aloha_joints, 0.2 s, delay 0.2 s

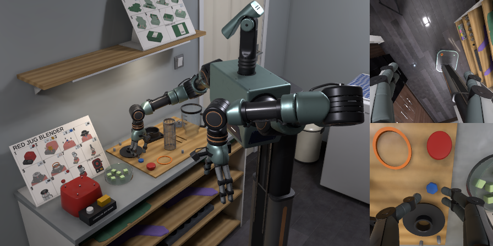R joints -15 58 88 58 -74 -33, 355 -543 62, 0 0 -100, 86 51 0, 39, tips 0 -29 145, 12 27 147, -12 28 146. L joints 13 121 139 -59 77 -48, 314 326 445, 0 0 -100, 0 -100 0, 126, tips 0 75 145, 12 -74 147, -12 -74 147. Torso joints 882. Base. Camera 724 1210 1158, -30 -84 -46, -94 34 -2
[0.220, 2.112, 2.422, -1.036, 1.335, -0.846, 1.00, 0.000, 0.075, 0.145, 0.012, -0.074, 0.147, -0.012, -0.074, 0.147, -0.254, 1.006, 1.533, 1.019, -1.300, -0.575, 0.31, 0.000, -0.029, 0.145, 0.012, 0.027, 0.147, -0.012, 0.028, 0.146, 0.882, 0.000, 0.000, 0.000]

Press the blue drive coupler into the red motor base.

[0.219, 2.114, 2.422, -1.035, 1.334, -0.847, 1.00, 0.000, 0.075, 0.145, 0.012, -0.074, 0.147, -0.012, -0.074, 0.147, -0.239, 0.973, 1.512, 0.989, -1.302, -0.592, 0.31, 0.000, -0.029, 0.145, 0.012, 0.027, 0.147, -0.012, 0.028, 0.146, 0.882, 0.000, 0.000, 0.000]
